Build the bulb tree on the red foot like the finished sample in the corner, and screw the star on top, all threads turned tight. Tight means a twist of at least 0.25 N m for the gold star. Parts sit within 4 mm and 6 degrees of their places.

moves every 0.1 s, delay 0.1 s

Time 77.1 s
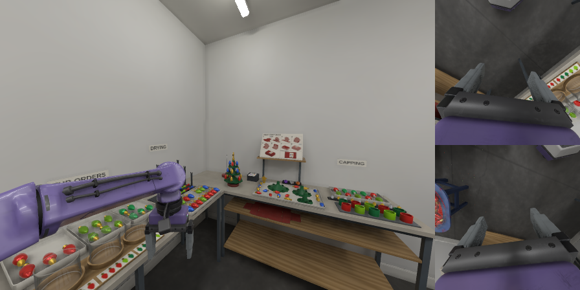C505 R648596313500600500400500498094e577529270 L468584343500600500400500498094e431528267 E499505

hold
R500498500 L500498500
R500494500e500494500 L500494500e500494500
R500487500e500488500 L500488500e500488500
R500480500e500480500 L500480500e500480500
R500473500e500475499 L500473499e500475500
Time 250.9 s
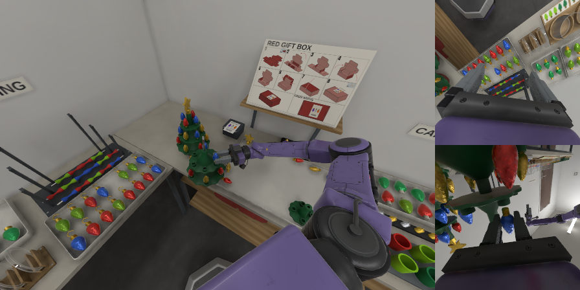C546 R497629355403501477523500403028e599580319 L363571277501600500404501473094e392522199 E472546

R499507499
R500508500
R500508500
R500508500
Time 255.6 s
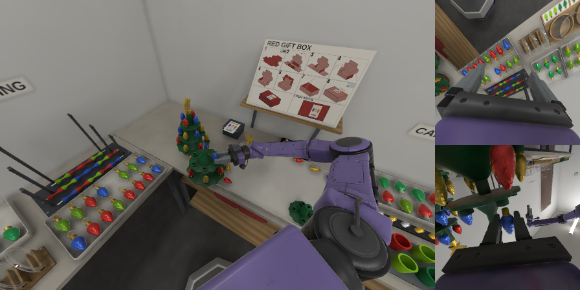C546 R497629355403503477523498403028e599579319 L363571277501600500404501473094e392522199 E472546

hold
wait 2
R501500500
R502501501500500501500
R504502501
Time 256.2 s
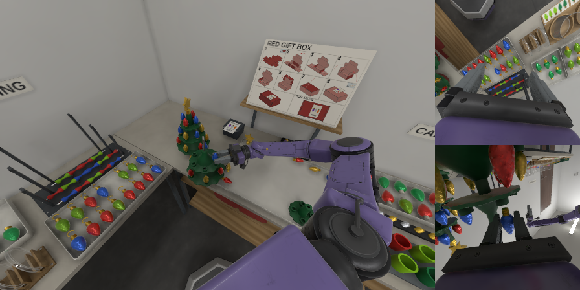C546 R497628355403503477523498403028e599579319 L363571277501600500404501473094e392522199 E472546

R504505501
R502506501
R501508500
R500508500
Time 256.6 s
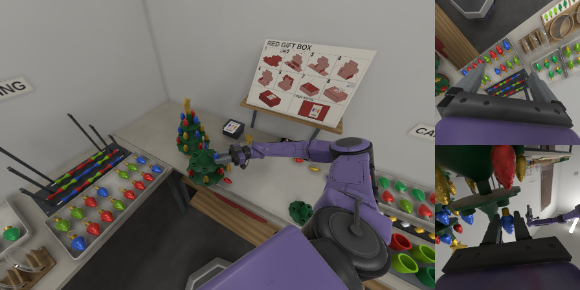C546 R498629355403502477522499403028e599579319 L363571277501600500404501473094e392522199 E472546

R500508500
R500508500
R500508500
R500508500
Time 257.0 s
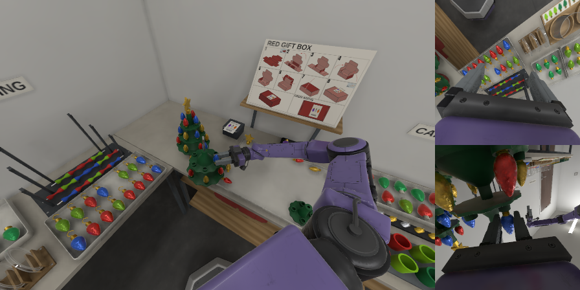C546 R498632355403502477523499403028e598580320 L363571277501600500404501473094e392522199 E472546

R500507500
hold
hold
hold
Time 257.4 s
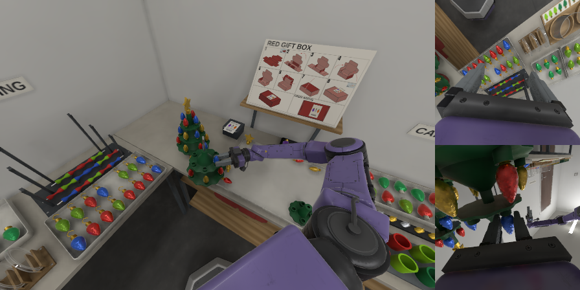C546 R498634355403502477523499403028e597581320 L363571277501600500404501473094e392522199 E472546

hold
hold
hold
hold
